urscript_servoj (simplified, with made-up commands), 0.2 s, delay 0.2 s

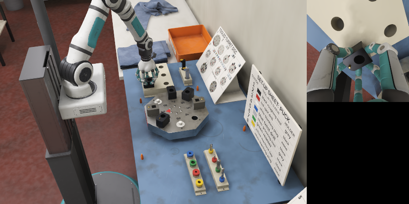R joints -43 37 116 0 27 133, 398 319 89, 0 0 -100, 1 -100 0, 43, tips 0 -32 146, 37 -11 146, 15 24 145, -14 24 145, -36 -11 146. Torso joints 818. Base. Camera 278 -1206 1192, 7 77 -64, 99 -14 -6
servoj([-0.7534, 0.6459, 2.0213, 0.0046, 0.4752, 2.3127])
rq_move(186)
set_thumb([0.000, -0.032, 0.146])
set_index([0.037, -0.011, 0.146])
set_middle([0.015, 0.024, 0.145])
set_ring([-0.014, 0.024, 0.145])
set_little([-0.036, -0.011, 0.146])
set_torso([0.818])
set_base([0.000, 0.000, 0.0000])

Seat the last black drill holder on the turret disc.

servoj([-0.7560, 0.6139, 2.0335, 0.0018, 0.4943, 2.3177])
rq_move(211)
set_thumb([0.000, -0.011, 0.136])
set_index([0.008, -0.004, 0.134])
set_middle([0.006, 0.001, 0.132])
set_ring([-0.005, 0.000, 0.132])
set_little([-0.008, -0.004, 0.133])
set_base([0.000, 0.000, 0.0001])
